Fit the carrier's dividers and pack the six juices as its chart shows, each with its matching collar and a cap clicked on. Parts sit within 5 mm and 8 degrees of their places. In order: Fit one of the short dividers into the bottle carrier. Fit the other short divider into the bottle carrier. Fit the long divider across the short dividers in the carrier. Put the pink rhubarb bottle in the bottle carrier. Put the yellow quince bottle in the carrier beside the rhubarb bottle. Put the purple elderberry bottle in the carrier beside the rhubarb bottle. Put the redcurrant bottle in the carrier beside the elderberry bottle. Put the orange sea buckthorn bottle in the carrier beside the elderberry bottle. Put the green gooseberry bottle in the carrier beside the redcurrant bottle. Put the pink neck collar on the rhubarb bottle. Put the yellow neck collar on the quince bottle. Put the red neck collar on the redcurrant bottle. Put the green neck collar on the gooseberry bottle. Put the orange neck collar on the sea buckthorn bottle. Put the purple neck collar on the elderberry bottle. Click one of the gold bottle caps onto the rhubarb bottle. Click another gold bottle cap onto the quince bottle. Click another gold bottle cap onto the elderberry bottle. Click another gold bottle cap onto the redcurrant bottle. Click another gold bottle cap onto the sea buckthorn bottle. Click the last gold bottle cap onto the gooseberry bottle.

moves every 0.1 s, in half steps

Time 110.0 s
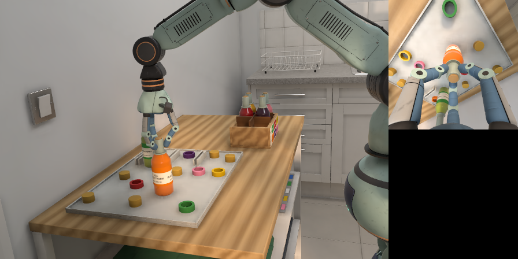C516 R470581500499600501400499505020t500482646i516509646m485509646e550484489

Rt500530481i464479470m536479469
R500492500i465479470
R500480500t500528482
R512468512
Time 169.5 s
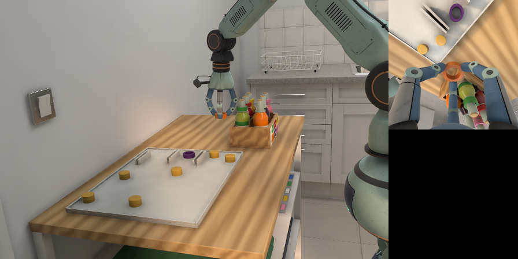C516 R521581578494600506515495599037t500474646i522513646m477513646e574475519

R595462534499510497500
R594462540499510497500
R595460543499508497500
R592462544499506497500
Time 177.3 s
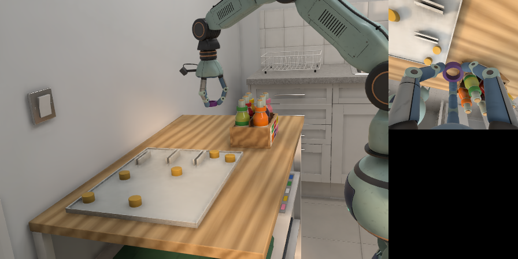C516 R513572584500600501555499583037t500474646i522513646m477513646e569482524

R590486549501512498500
R590490549500512500500
R590490549500510500500
R590490547501510498500
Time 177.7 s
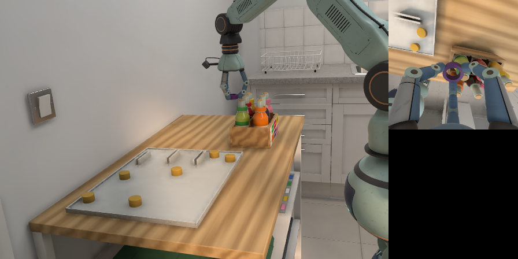C516 R533569595500600501562499578037t500474646i522513646m477513646e579477527

R589490546501510498500
R588492548501510498500
R590494549500510500500
R584498546500508500500
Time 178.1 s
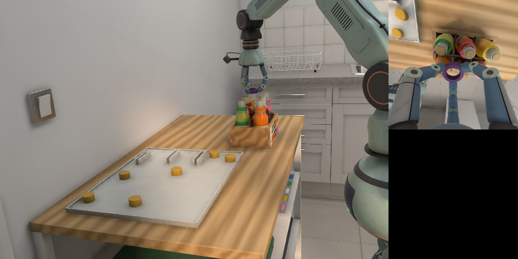C516 R552568605500600501568499573037t500474646i522513646m477513646e587475530

R573504538501506498500
R544514524t500510496i488491494m513494495
R516520508
R502516501
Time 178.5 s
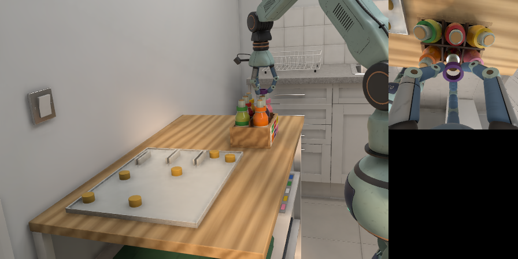C516 R560571609501600501569499572037t500474646i523513646m478513646e591476533

hold
hold
R500500500
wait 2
R500514500i487492494m511492495
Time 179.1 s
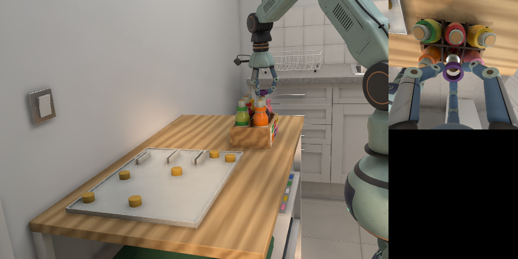C516 R560571609501600502569498572037t500474646i523513646m478513646e590476533

R500530500
R500540500
R500544500
R500540500
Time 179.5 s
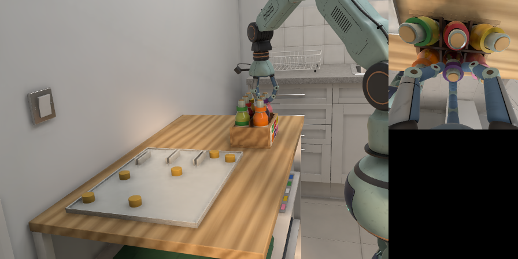C516 R561580609501600501569498572037t500473646i522513646m477512646e589478536

R500528500
R500516500
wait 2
R500500500t500508497i491494496m509495496
Rt500503499i497498499m503498499
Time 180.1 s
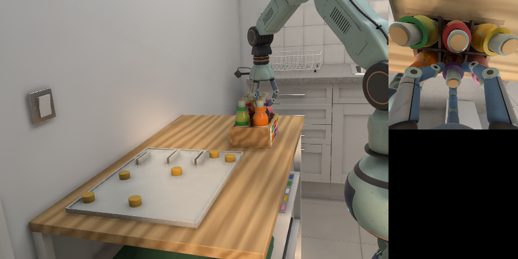C516 R560583609501600502569498572037t500473646i523513646m477513646e589480537

Rt500499500i501500500m499500500
R500496500t500497500i503501500m497501500
R500480500t500496500i504502500m496502500
R498460499t500499500i500500499m500501500
R487444487t500499500i501501500m499501500
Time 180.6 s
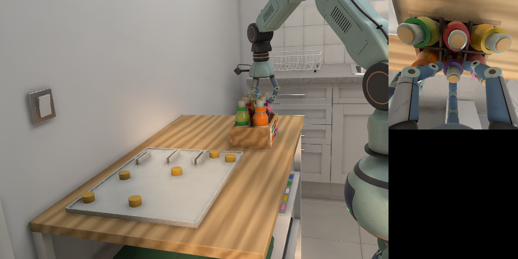C516 R560579609501600502569498572044t500470646i526515646m474514646e589478535

R468440471i501501500
R443460452500498500500t500499500m499501500
R426486437498496499500
R418500430498496499500
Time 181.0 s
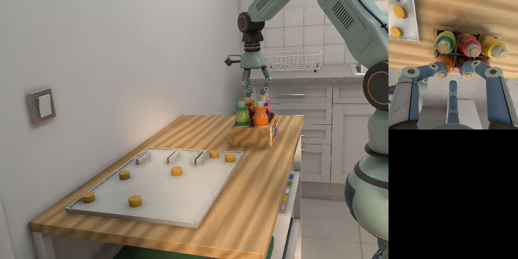C516 R549570599501600502568498573046t500469646i526515646m473515646e586474528

R418506430
R420506431499496502500
R419508429
R419514429499496502500
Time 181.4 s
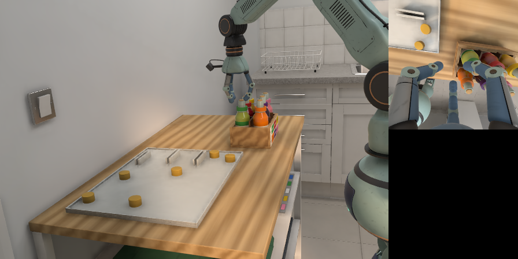C516 R531571584501600501566498575046t500469646i527515646m473515646e580473521

R422524432499496502500
R429542440500496500500
R435560446500496500500
R448578456499496502500
